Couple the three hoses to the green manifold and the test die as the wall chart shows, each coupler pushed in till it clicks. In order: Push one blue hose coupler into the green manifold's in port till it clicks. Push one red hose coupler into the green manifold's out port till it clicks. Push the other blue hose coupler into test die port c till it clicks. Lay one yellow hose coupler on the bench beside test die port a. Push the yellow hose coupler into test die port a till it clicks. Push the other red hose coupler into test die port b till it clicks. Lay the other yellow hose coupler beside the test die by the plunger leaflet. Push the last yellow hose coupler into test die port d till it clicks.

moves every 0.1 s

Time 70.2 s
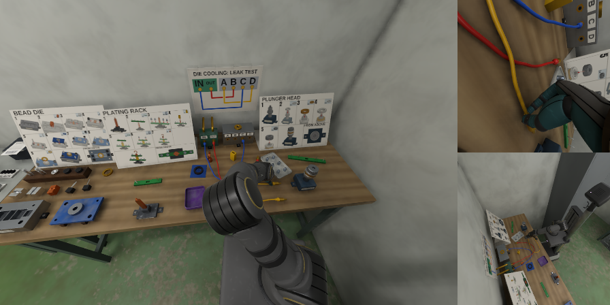C547 R553667350551584481497524597000t513530604i513547605m505536559e504570280 E503547

R500489500500499500500
R498483502500497500500m500500497e500495488
R494481503500494501500e504492486
R489483504501490501500e509488486
R486486505501486501500m500500498e516484488
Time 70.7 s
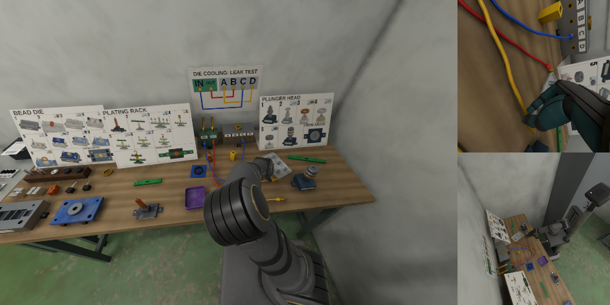C547 R550660351551585486488523597000t513530604i513547605m505537556e506567276 E503547

R483487506502482501500e522481489
R480486508502480502500e528480489
R477486509502479502500m500501499
R475487511501478502500
R472489512501478502500
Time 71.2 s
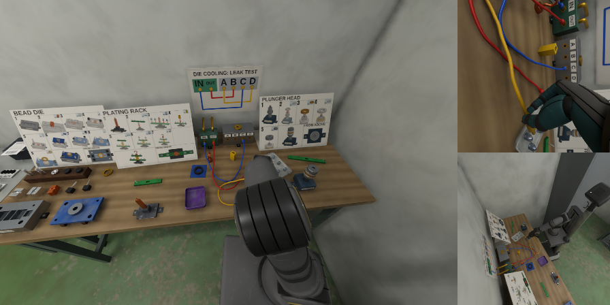C547 R540654355551586504459521589000t513530604i513547605m505538554e517559271 E503547

R471490513501478503500
R468491514502478503500
R466491516502478503500
R464493518502478502500
R463493519502478502500
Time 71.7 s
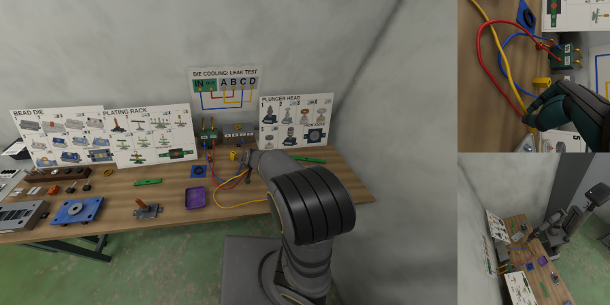C547 R525651362544587522431517571000t513530604i514546605m505538554e529556274 E503547

R462494519502478502500
R462493519502478503500
R463495520502478503500
R467496523502477503500e504508523
R472497527502477503500
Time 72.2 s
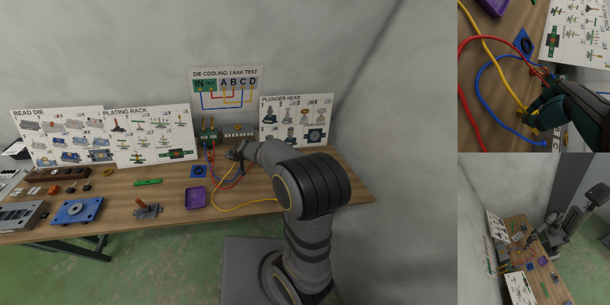C547 R509649372532587537411513544000t513530604i514546605m505538554e533557282 E503547

R477499531502477503500
R483500536502478503500
R489502539502478503500
R493503540502479503500
R496506538501480502500
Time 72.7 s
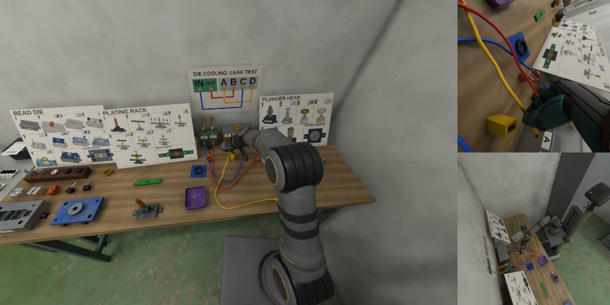C547 R502649388514587547401509513000t513530604i514546605m505538554e533565297 E503547

R499511534501483502500
R501516528501486501500
R503517520502491501500
R503515513501494501500
R502509507
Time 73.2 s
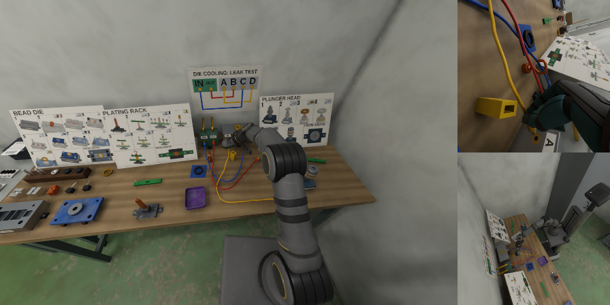C547 R501656398504587550400507496000t513530604i514546605m505538554e535577309 E503547

hold
R501501500
hold
hold
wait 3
R500498500
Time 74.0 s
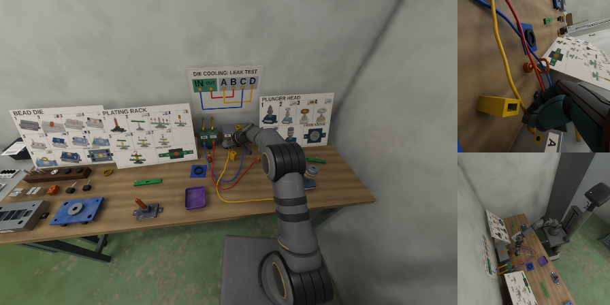C547 R502657399504587550400507496000t513530604i514546605m505538554e535578310 E503547

hold
hold
hold
R502498505500498500500
R503497510500496500500
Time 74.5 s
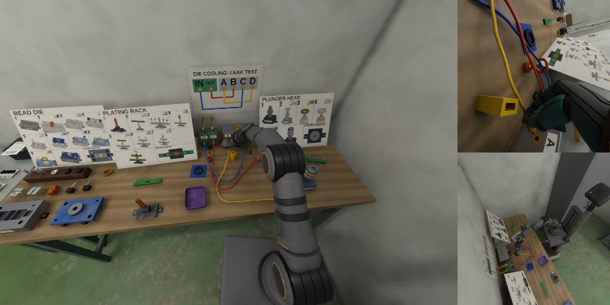C547 R502656400504587550400507495000t513530604i514546605m505538554e535578310 E503547

R503498513500496500500
R501499513500497500500
R499501511500498500500
R498501509
R498501507500498500500
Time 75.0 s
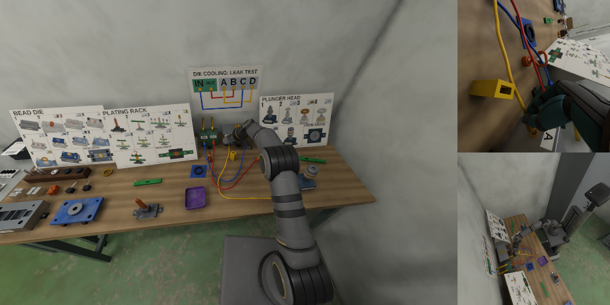C547 R501656405502587550401507491000t513530604i514546605m505538554e535583314 E503547

R500499508500498500500
R501498510
R502498513500499500500
R501500514t500505499i500496499
R500500512i501496499
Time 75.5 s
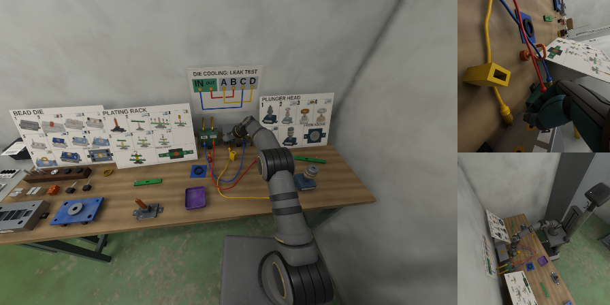C547 R501656409501587549401507488000t513534604i514543604m505538554e535589317 E503547

R500500508t500499501i500502501m500499509
Rt500503501i500499501
Rt500501500i499501500
Rt501506498i501495498m500500501
Rt501509497i502491497m500500497
Rt501506498i501494498
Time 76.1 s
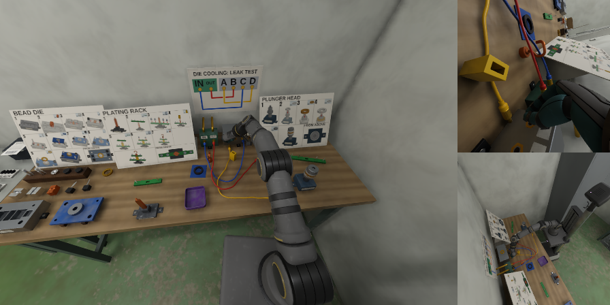C547 R501656411501587549401507488000t513535604i514543605m505536561e535592318 E503547

Rt500504499i500495499m500500497
Ri500496499m500500498
R501502498t500500499i500500499m500500499
R502504495499501501500t500493500i499507500m500500502
R503507494498502501500t501488500i499514500m500500504
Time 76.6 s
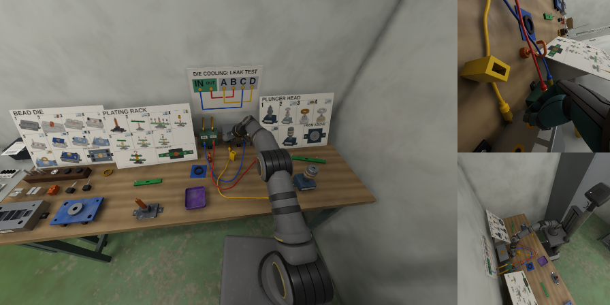C547 R501657410501587549401507489000t512532604i514543605m505536559e535591318 E503547

R504508493498502502500t500489500i498516501
R504508493498502502500i499510499
R503508493t500497500
R503507493499502501500
R503508493498502501500
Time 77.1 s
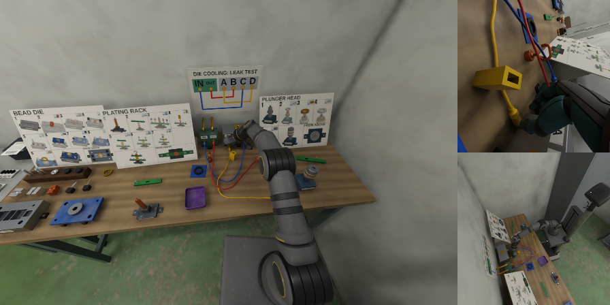C547 R502660407500588547400505491012t513522605i513557606m505537562e536589317 E503547

R503510494
R503513495499501501500t500503500i500497500
R502515496t500506500i500494500
R502514497
R501510498t500505500i501494500
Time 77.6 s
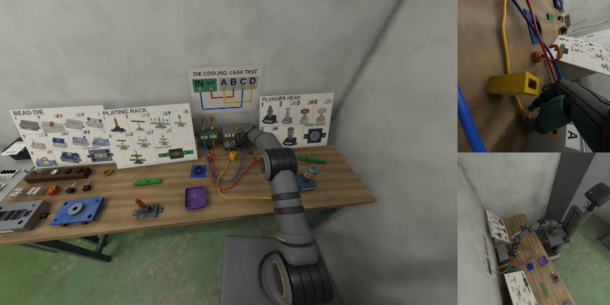C547 R503666405500589546400503493006t513526605i513552606m505536562e537590318 E503547

Rt500505500i501494500
R501501500t500505500i501494500
Rt500505500i501493500
Rt500501499
Rt500505498i501492497m500500499
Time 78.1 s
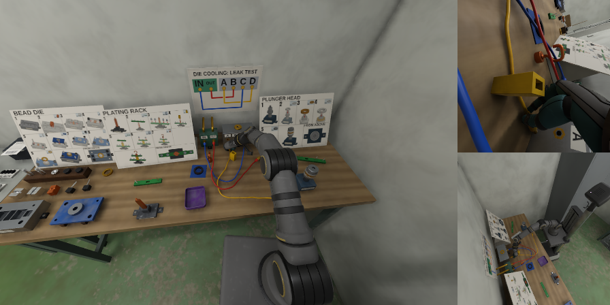C547 R503667405500589546400503493000t513530605i513548607m505536562e537590318 E503547

Rt501510497i502488496m500500497
hold
Rm500500497
R501500500m500500497
R500495498
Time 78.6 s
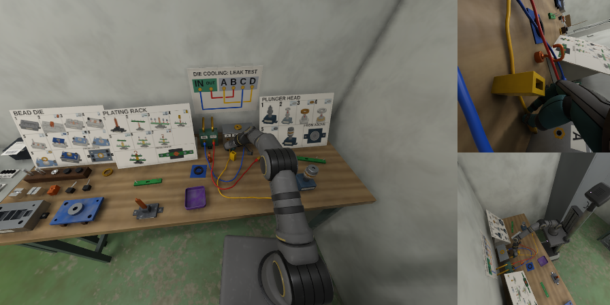C547 R503667405500589546400503493000t513531605i513547606m505537558e537590318 E503547

R500489495m500500497
R498480491500501499500t500508498i501490497
R497475487t500506499i501492498
R496476487500502498500
R496481487500502497500m500500501
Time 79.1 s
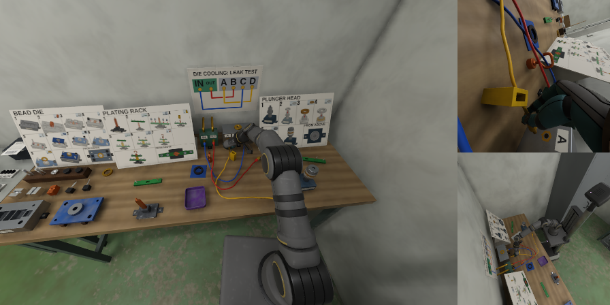C547 R502660401501589546400505494000t513530605i513547606m505537555e537583314 E503547

R497488491t500508498i501491498
hold
hold
hold
R501498506
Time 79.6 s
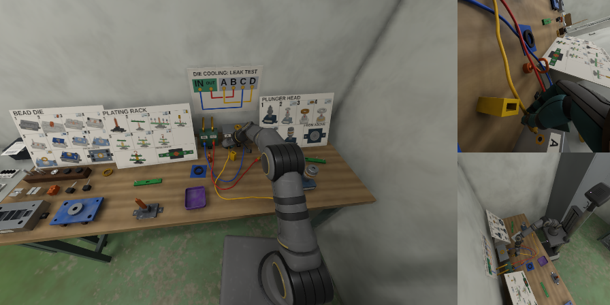C547 R501657399504589546400507496000t513529606i514546606m505537556e535579311 E503547

R502497510
R501498513
R500499513500499500500
R499500511
R498502509
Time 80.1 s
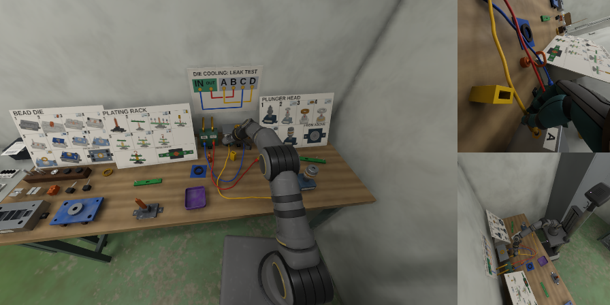C547 R501656404504589546400507495000t513529606i514546606m505537556e535584314 E503547

R499500508498500500500
R500498508497500500500
R501497510
R501498513
R501499515t499511497i501492497
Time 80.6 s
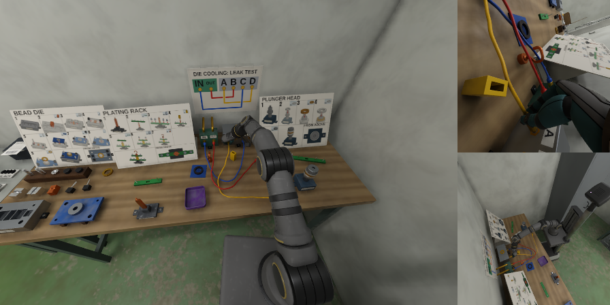C547 R501656408504590543400507494000t514529606i514545606m505537556e534589317 E503547

R501500515t499512497i501491497
R501500514t499513496m500500499
R502501511t499514496i502491497
Rt499515496i502490497m500501498
hold
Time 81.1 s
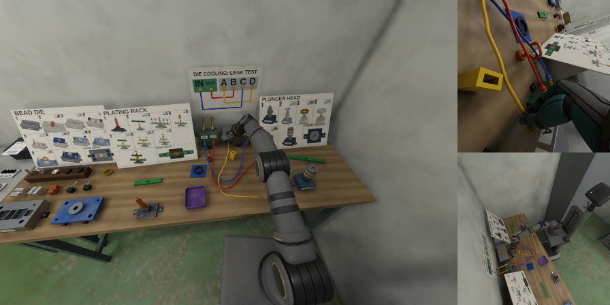C547 R500656410504591542400507494000t516528606i515543606m505537555e534594320 E503547

Rm500501498
hold
R502500505
R502501502
R502501499
R502501496
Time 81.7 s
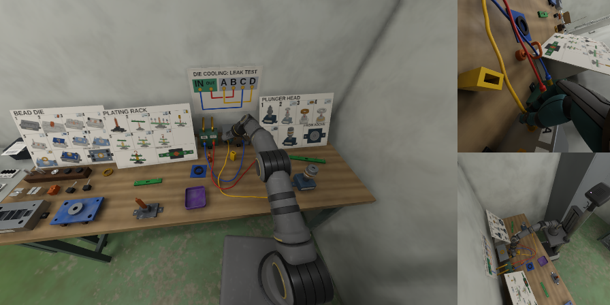C547 R500656409504590543400507494000t516529606i515544606m505538553e534592319 E503547

Rt497509497i500494498m500499502
R502500497t498500498i499504499m500500505
Rt498493498i498511499m500498507
Rt499492499i498512499m500499507
Rm500500504
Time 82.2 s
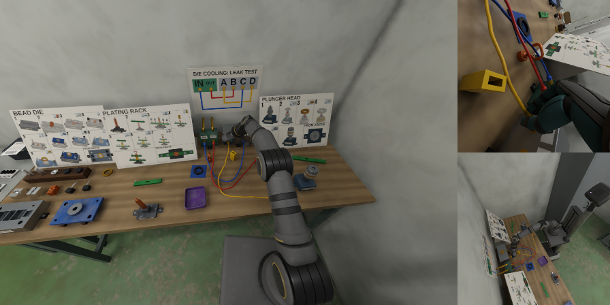C547 R501656408504590543400507494007t513525604i513553605m505536560e534590317 E503547

Ri499504500m500500502
Rt500499500m500500501
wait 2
R500498499
R500494497
R500488494
